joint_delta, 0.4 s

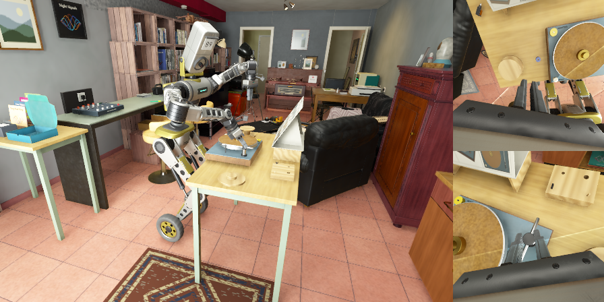R joints 85 54 -103 126 -127 51 45, 433 -116 112, 45 36 -82, 63 -78 1, 23. L joints 141 67 -117 125 -63 97 37, 320 269 299, 0 1 -100, -31 -95 -1, 9. Torso joints 292. Base. Camera 837 -1321 581, -36 85 -37, 92 40 2

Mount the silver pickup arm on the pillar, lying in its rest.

R499500500500498499501513 L491507497490487499477528 B500500500
